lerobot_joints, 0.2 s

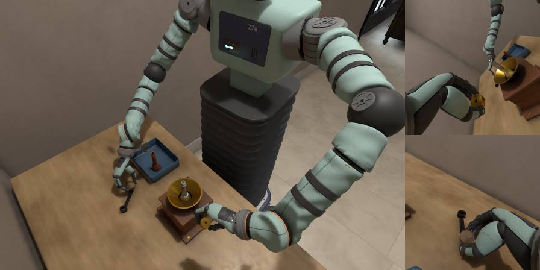R joints 28 25 -39 67 44 -37 50, 529 -139 853, 3 41 -91, 100 -2 2, 21, tips 13 18 104, 20 52 105, 6 51 105. L joints 83 59 -126 76 22 52 22, 515 228 1034, 25 -38 -89, -16 89 -42, 20, tips 13 -22 104, 19 -55 106, 5 -54 105. Torso joints 412. Base. Camera 729 417 1653, -52 -47 -72, -66 75 -1
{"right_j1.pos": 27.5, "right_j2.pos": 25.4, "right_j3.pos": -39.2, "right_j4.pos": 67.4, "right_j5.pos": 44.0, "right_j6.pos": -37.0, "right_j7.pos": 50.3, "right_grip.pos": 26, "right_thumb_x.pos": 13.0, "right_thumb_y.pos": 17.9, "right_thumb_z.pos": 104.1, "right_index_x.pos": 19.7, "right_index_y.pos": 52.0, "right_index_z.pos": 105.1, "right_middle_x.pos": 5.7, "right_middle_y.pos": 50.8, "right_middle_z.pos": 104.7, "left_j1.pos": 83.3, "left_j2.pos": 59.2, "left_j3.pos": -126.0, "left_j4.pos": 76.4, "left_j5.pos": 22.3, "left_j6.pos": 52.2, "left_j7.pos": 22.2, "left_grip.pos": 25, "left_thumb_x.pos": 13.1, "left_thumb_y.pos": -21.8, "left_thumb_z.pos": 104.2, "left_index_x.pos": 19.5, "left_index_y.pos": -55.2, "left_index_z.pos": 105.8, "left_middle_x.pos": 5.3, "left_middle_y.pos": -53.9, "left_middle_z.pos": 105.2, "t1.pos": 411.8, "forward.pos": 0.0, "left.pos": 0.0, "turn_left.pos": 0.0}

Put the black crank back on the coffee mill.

{"right_j1.pos": 27.0, "right_j2.pos": 26.2, "right_j3.pos": -38.3, "right_j4.pos": 70.7, "right_j5.pos": 43.8, "right_j6.pos": -39.7, "right_j7.pos": 52.0, "right_grip.pos": 8, "right_thumb_x.pos": 14.8, "right_thumb_y.pos": 37.7, "right_thumb_z.pos": 98.5, "right_index_x.pos": 17.7, "right_index_y.pos": 40.0, "right_index_z.pos": 101.1, "right_middle_x.pos": 4.4, "right_middle_y.pos": 39.8, "right_middle_z.pos": 100.8, "left_j1.pos": 83.3, "left_j2.pos": 59.2, "left_j3.pos": -126.0, "left_j4.pos": 76.6, "left_j5.pos": 22.3, "left_j6.pos": 52.1, "left_j7.pos": 22.2, "left_grip.pos": 7, "left_thumb_x.pos": 14.4, "left_thumb_y.pos": -38.6, "left_thumb_z.pos": 99.3, "left_index_x.pos": 17.8, "left_index_y.pos": -44.2, "left_index_z.pos": 102.6, "left_middle_x.pos": 6.1, "left_middle_y.pos": -48.7, "left_middle_z.pos": 103.2, "t1.pos": 411.9, "forward.pos": 0.1, "left.pos": 0.0, "turn_left.pos": 0.0}
